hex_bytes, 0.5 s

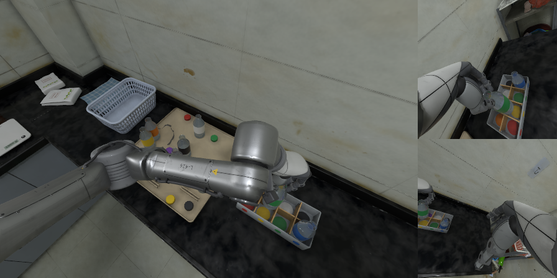R 276 264 -77, 0 100 0, 81 0 58, 104, tips 9 -10 133, 25 112 135, 7 113 135, -11 113 131. L 186 485 201, 0 100 -1, -98 0 -20, 18, tips 15 -32 134, 26 -65 135, 7 -68 135, -11 -46 60. Base. Camera 1470, -2 80 60, 100 3 0

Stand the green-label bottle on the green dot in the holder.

7F67FF801800800800000800800800800800800800800800800800800A746608887F37F6838F8A80C7B07DC7F98257EC7FC82A7EC800800800800800800
